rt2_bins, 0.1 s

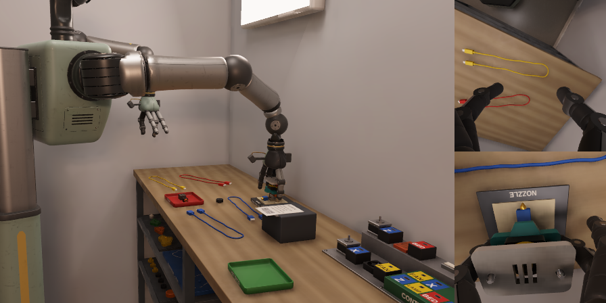R 672 -261 51, 1 2 -100, 41 91 2, 72, tips 0 -50 145, 23 77 145, 0 40 146, -23 78 145. L 502 301 211, 0 0 -100, -1 100 0, 70, tips 0 44 145, 23 -102 129, 0 -43 147, -23 -103 129. Base. Camera -401 -1272 431, 64 75 -16, 76 -64 2

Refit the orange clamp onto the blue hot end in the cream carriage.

0 128 128 128 128 128 128 139 128 128 128 128 128 128 128 128 128 128 128 128 128 128 128 128 128 128 113 128 128 128 128 128 128 128 128 128 128 128 128 128 128 128
